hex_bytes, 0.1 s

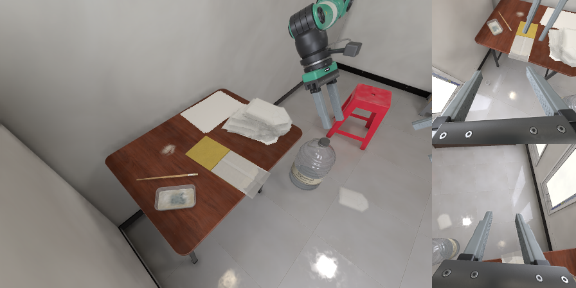R 295 356 390, 37 77 -53, -82 1 -57, 41. L 406 295 262, -69 69 20, 28 0 96, 80. Base. Camera 1456, -2 75 66, 100 2 0

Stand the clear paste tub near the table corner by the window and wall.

8008008008008008007CC8008008008008008000008937DC7CC
